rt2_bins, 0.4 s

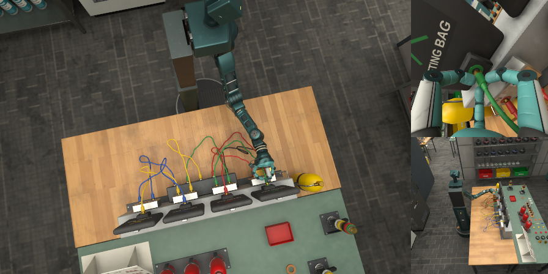R 181 -687 261, -1 -93 -37, 0 37 -93, 22, tips 0 -16 132, 18 10 135, -18 11 135. Base. Camera -122 -563 1482, 3 14 -99, 98 -22 0

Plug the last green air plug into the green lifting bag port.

0 128 136 129 120 127 129 203 128 125 131 129 128 128 128 128 129 128 128 128
